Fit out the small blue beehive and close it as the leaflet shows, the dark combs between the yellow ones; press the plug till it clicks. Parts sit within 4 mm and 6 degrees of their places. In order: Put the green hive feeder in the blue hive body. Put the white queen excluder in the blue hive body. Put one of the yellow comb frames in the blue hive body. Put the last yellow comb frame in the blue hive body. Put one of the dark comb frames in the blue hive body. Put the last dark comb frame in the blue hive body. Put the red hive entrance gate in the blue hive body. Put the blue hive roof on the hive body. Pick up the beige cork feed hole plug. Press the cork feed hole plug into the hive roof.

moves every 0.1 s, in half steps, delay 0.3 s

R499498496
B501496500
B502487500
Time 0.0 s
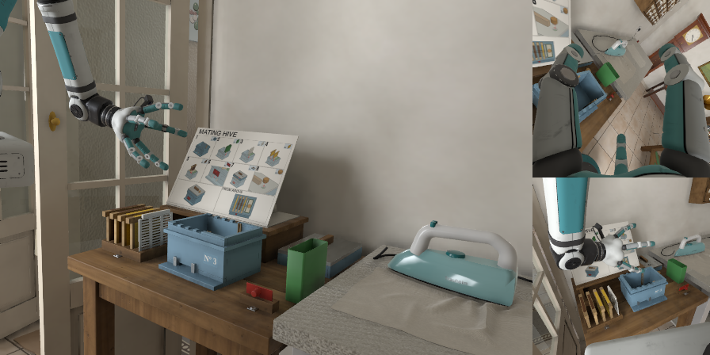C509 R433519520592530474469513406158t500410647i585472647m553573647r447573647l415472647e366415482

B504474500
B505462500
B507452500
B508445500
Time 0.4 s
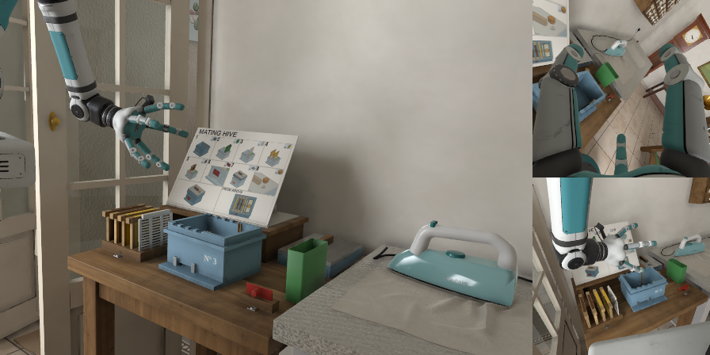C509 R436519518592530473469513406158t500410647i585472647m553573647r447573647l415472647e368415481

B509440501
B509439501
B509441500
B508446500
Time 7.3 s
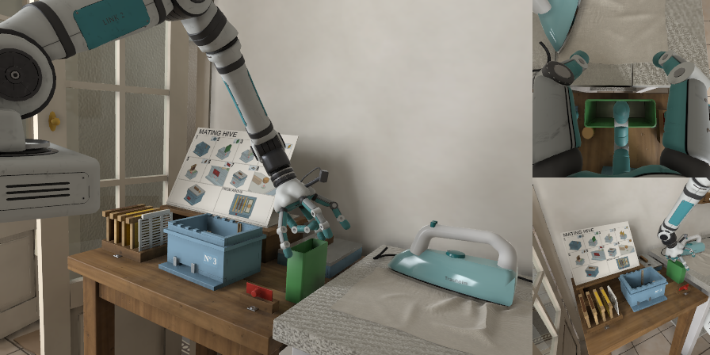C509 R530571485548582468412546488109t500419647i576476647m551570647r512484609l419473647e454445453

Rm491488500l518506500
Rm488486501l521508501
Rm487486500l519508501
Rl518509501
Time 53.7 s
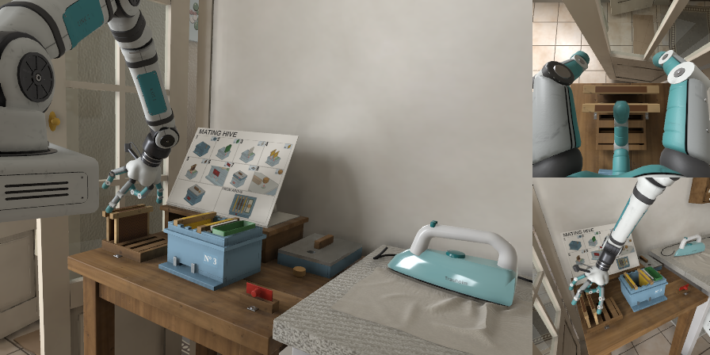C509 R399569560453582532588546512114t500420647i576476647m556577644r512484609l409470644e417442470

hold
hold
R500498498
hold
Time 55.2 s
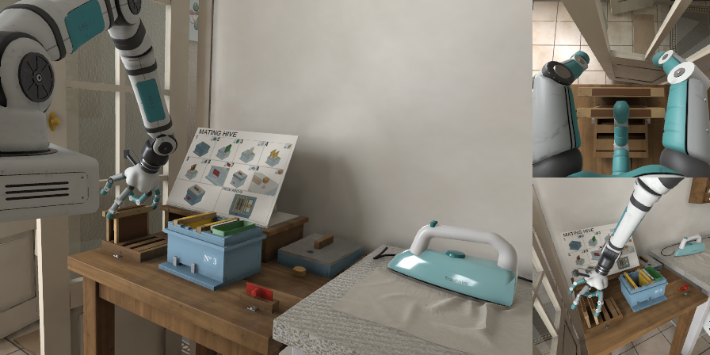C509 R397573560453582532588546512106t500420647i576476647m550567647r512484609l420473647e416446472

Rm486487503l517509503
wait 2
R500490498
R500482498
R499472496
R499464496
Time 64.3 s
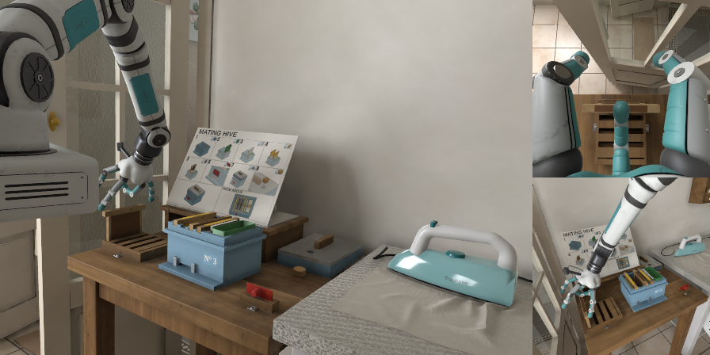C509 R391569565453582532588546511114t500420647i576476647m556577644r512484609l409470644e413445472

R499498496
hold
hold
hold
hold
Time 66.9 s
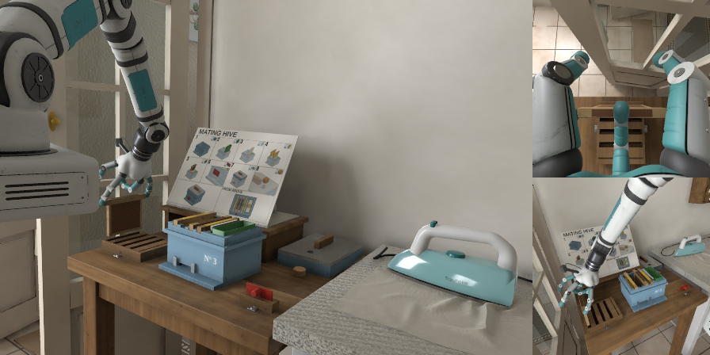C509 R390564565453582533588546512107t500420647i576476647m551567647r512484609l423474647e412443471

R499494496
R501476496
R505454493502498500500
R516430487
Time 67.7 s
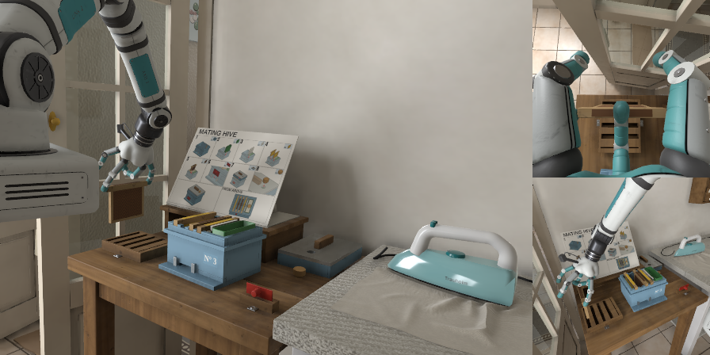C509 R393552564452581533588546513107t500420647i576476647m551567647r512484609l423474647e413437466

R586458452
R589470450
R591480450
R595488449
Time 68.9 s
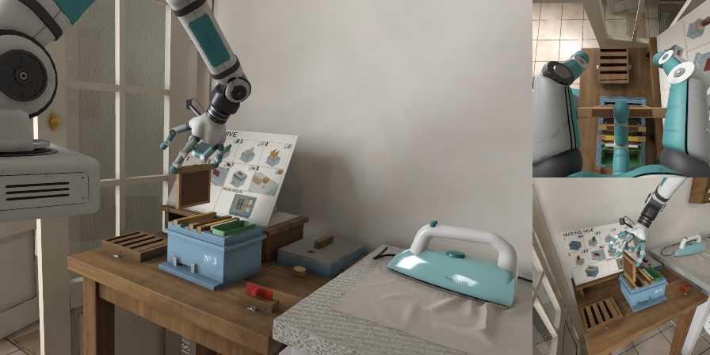C509 R450534535453581534588547510107t500420647i576476647m551567647r512484609l423474647e434423444

hold
hold
hold
hold
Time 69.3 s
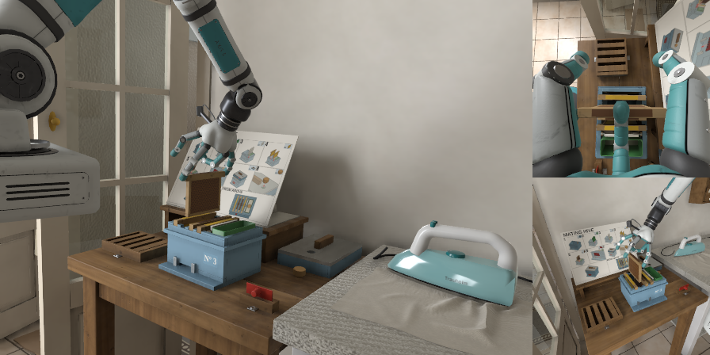C509 R456538531453581535588547507107t500420647i576476647m551567647r512484609l423474647e438424444

hold
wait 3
R501516496
R503538495500502502500
R502558498
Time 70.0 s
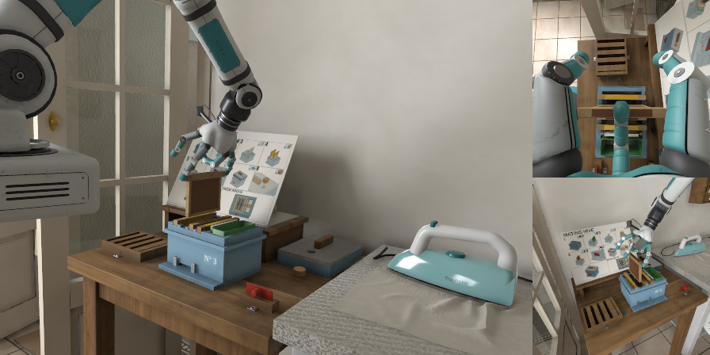C509 R456538531454581535588547507107t500420647i576476647m551567647r512484609l423474647e438424444

R502572498498500498500
R500580498
R500578498
R499564496
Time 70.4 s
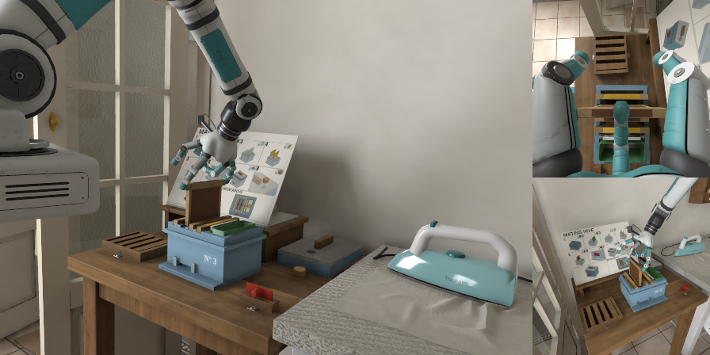C509 R456546531453581535588548506107t500420647i576476647m551567647r512484609l423474647e441428447

R499546494
R499528496
R500516498
R500510498
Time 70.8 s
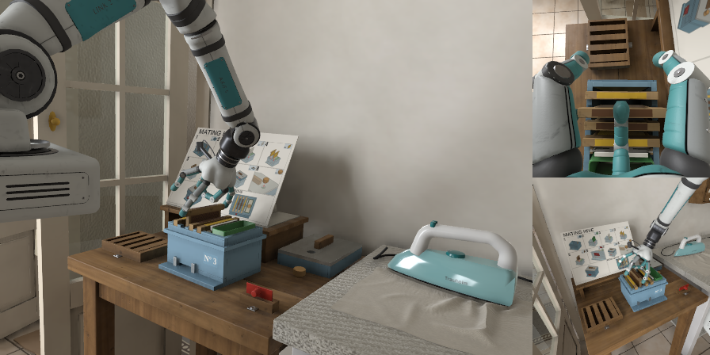C509 R456563532453582534588548506107t500420647i576476647m551567647r512484609l423474647e445437454

R499510496
hold
hold
R500498498
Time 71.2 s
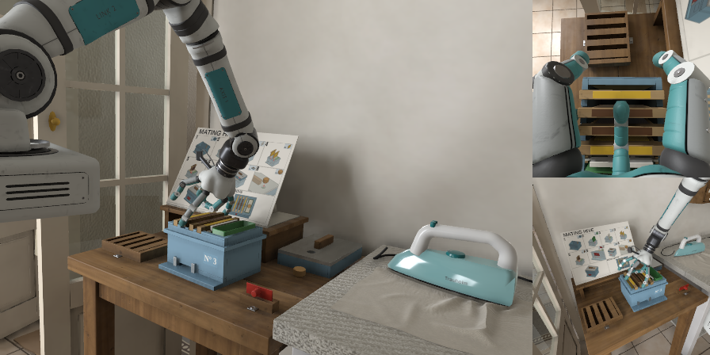C509 R456569531454582534588547506107t500420647i576476647m551567647r512484609l423474647e446440456

hold
hold
hold
Rm505507498l493498499
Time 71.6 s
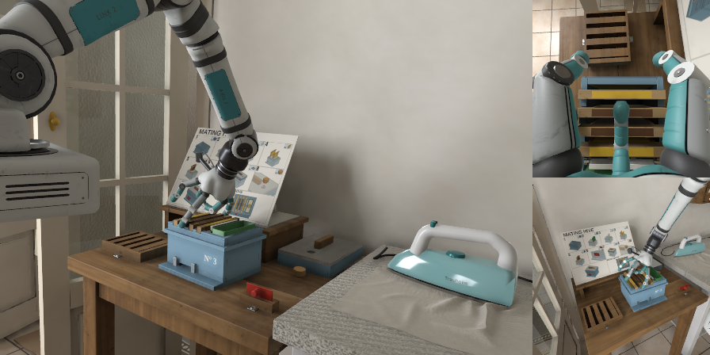C509 R456570531454582534588547506107t500420647i576476647m552567647r512484609l423474647e447440456

Rm506508497l492498499
Rm507510496l491497498
Rm504508497l491497497
Rm500503500l494499498
hold
Rm498499501
hold
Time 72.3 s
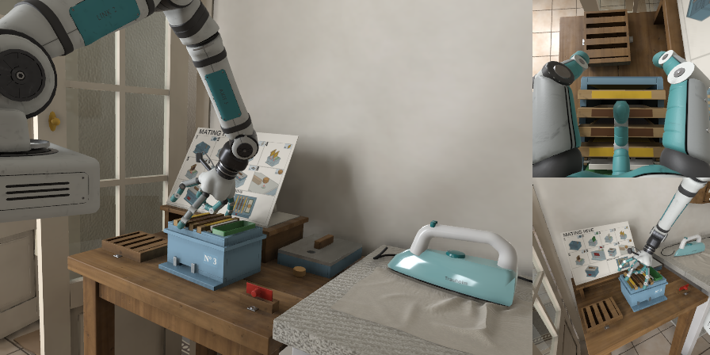C509 R456570531454582534588547506115t500420647i576476647m558576643r512484609l413471646e447440456

Rm499500500
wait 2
R505476493
R510456486502500498500
R506448473502498488500
R498452462504494473500
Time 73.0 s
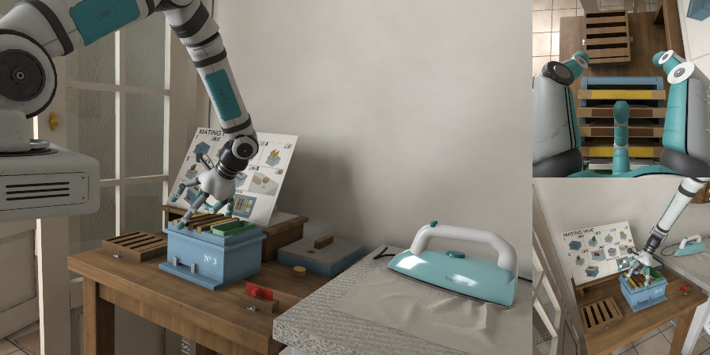C509 R456569531454582534588547506114t500420647i576476647m556577644r512484609l409470644e447440456

R490468449504486461500
R491488439501480451500
R502498433501476441500
R514502431504470435500
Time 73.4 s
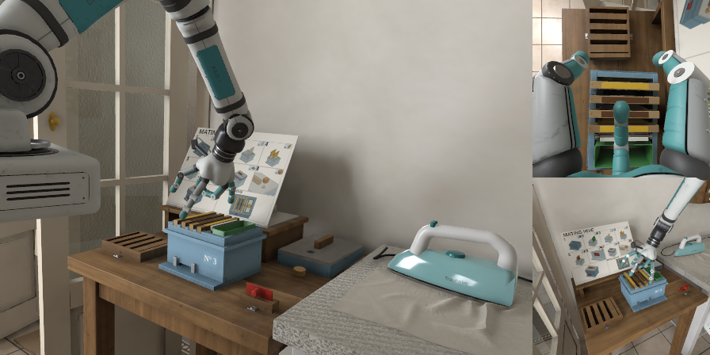C509 R457559525465587535594534510114t500420647i576476647m556577644r512484609l409470644e442430449

R523504426504468433500
R532504418503466431500
R542506405498462436500
R552512391491458443500
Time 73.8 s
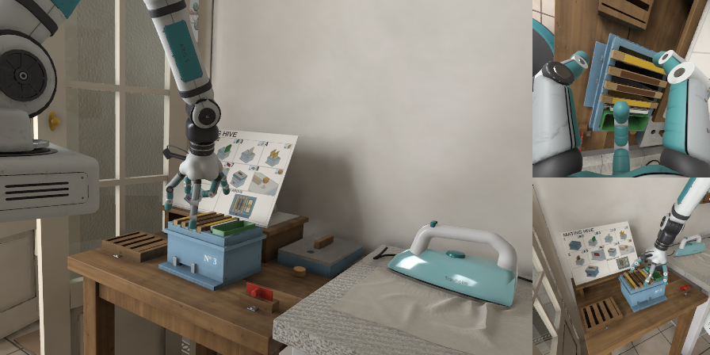C509 R460559510500594533595489530114t500420647i576476647m556577644r512484609l409470644e430418439

R563518383481452456500
R565518385471446470500
R566526389468442477500
R565538395468440477500
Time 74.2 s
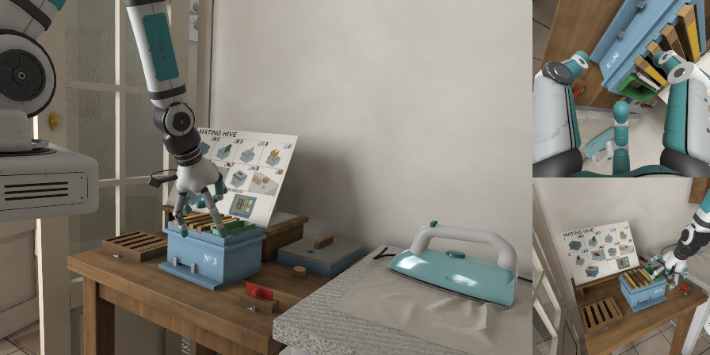C509 R470561489532588536567452557114t500420647i576476647m556577644r512484609l409470644e426413432

R559556410480442473500
R551568425493444471500
R538576448508456474500
R526578470519470481500
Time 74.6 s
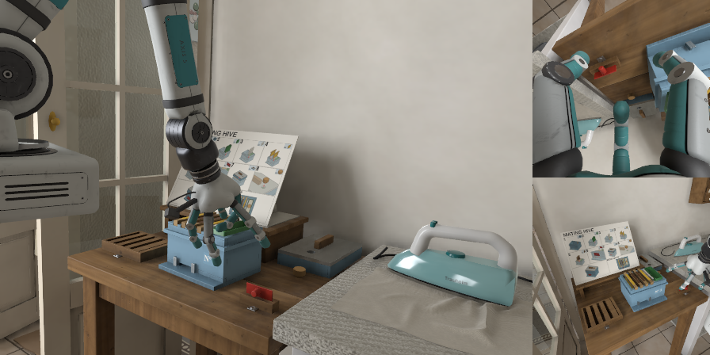C509 R484567467534588532524459588114t500420647i576476647m556577644r512484609l409470644e437414426

R514568488519482489500
R510550500512492496500
R505528503
hold
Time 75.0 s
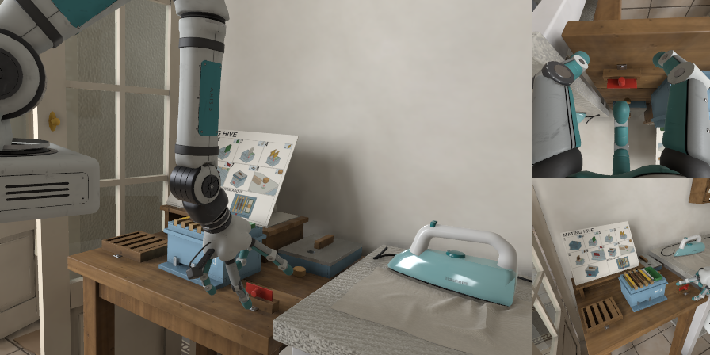C509 R492584458536579550489451586114t500420647i576476647m556577644r512484609l409470644e462430425

hold
Rt500504500i496501500m498498501r500500496l503501501
Rt500531501i479507503m494493503r501498490l506502502
Rt500540500i479507502m487482507r501498490l521507507
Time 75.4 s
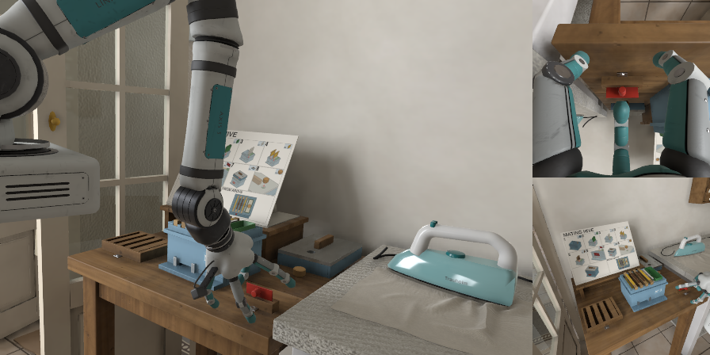C509 R493589459536577553487448584114t500420647i576476647m556577644r512484609l409470644e470439425

Rt500533499i479507501m487482507r501499491l521507507
Ri479507499m487482505r500500492l521507505
Rt500505499i482506498m487482503l522507503
Ri487504498m487482501l522507501
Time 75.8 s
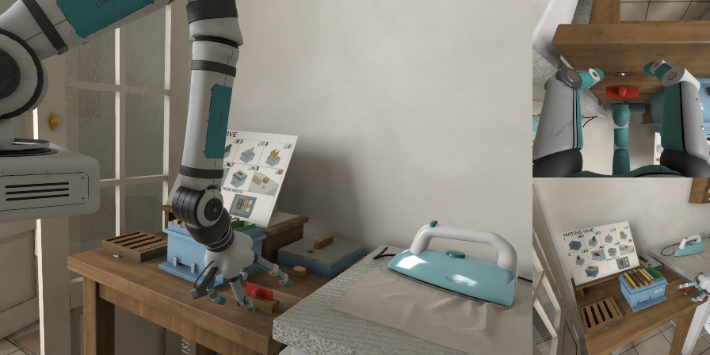C509 R493589459536577553487448585085t500452648i558481649m548566649r512483600l421474649e470439425

Rm487482500l522507500
Rm487482498l521507498
Rm487482496l521507496
Rm488484495l518506495
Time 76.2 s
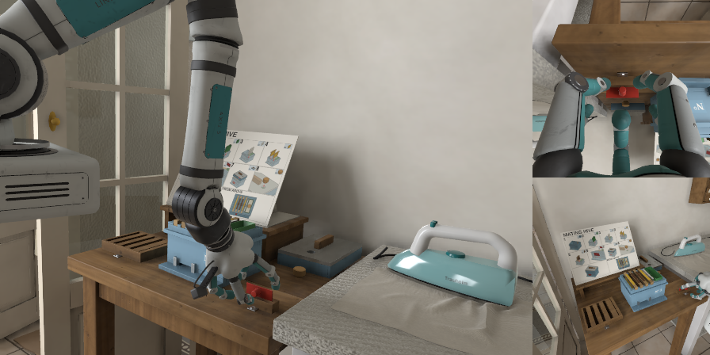C509 R493589459536577553487448585060t500461647i538488647m532545653r512483593l448483653e470439425

Rm492489496l513504496
hold
hold
R500500500l502501499
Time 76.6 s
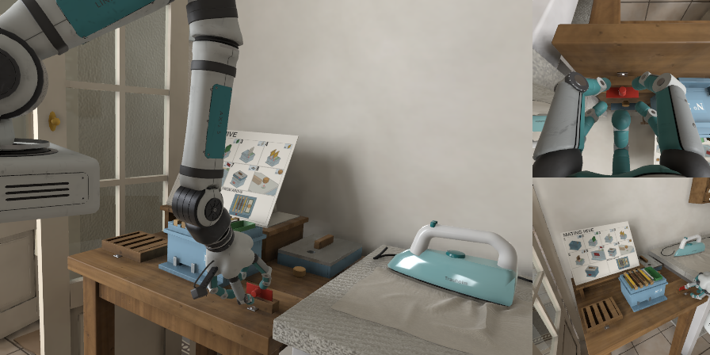C509 R493589459536577553487448585043t500462646i537488647m517524648r512483593l472491649e470439425

hold
R498498500
hold
hold
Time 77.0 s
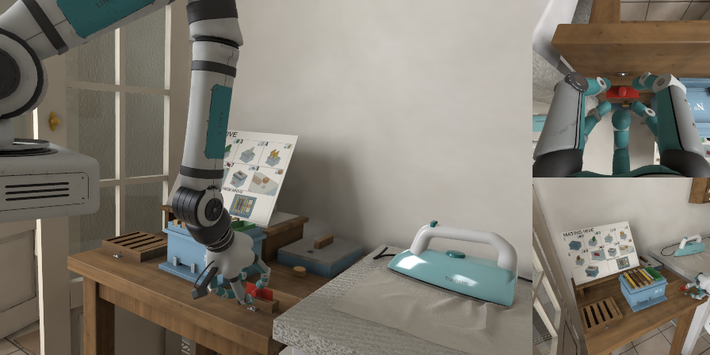C509 R493589459536577553487448585040t500462646i537488647m515520647r512483593l476492647e470439425

hold
R503508508
R507518517
R507522517498498500500
R506518515
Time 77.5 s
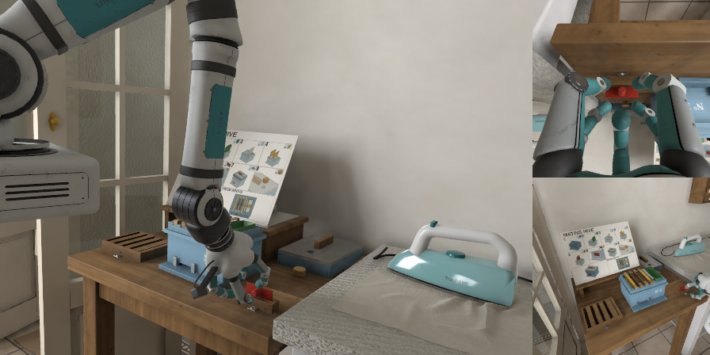C509 R493589459536577553487448585040t500462646i537488647m515520647r512483593l477493647e469439426

R506516511
R507514509
R505514507
R505512507
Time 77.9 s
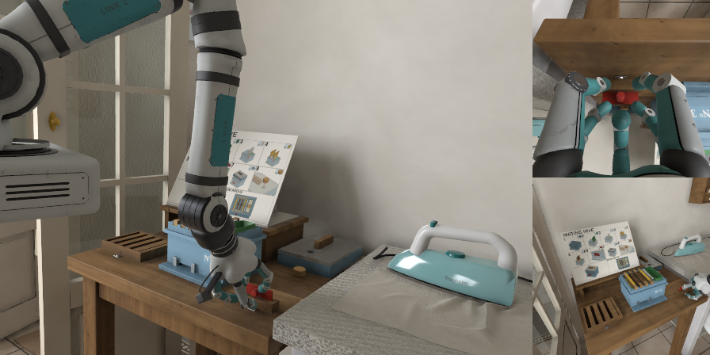C509 R494593463535578552486449585040t500462646i537488647m515520647r512483593l477493647e471443429

hold
hold
hold
hold
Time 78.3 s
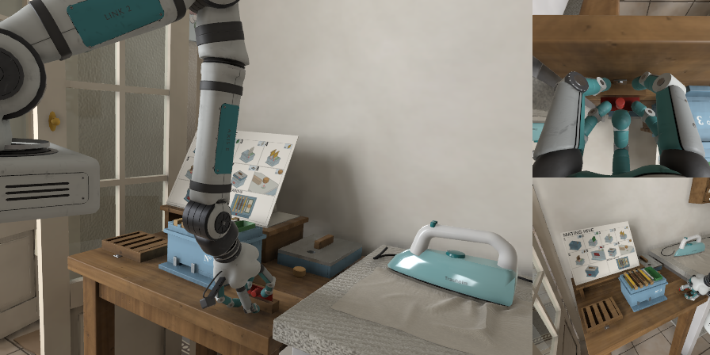C509 R496597466535578552486449585040t500462646i537488647m515520647r512483593l477493647e472446432

hold
Rm499498500l502501500
hold
Rm499498500l502501500
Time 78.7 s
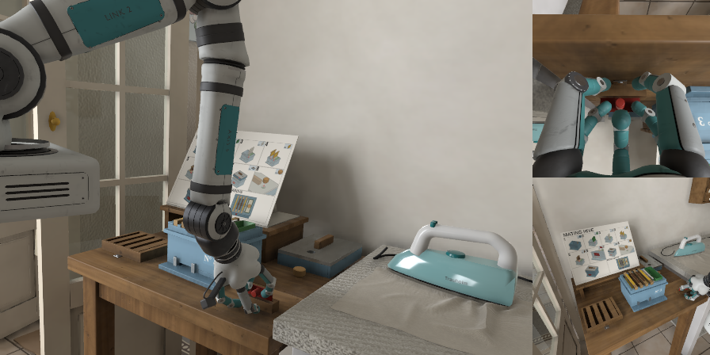C509 R496597466535578552486449585040t500462646i537488647m514520647r512483593l478493647e472446432

Rm498498500l502501500
Rl502500500
Rm498498500l502500500
Rm499498500l502500500
Rm498498500l502501500
Rm498497499l502501500
Rm498497499l503501500
Rm498497499l503501499
Rm498497499l504501499
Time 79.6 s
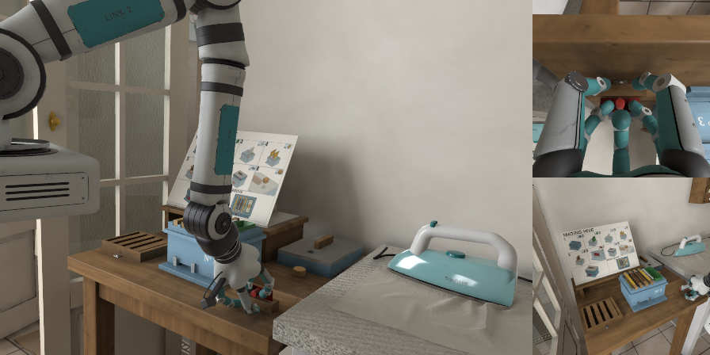C509 R496597466535578552486449585037t500462646i537488647m511516647r512483593l481494647e472446432

Rm498497499l504501499
Rm498497499l504501499
Rm498497499l504501498
Rm498496498l505502497
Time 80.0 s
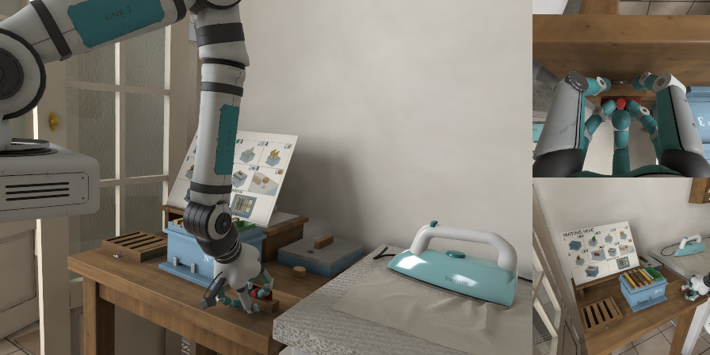C509 R496597466535578552486449585034t500462646i537488647m509513646r512483593l485495646e472446432

hold
Rm497497498l504502498
R498494498
R498488498
R500480498
R500474498
R500474498
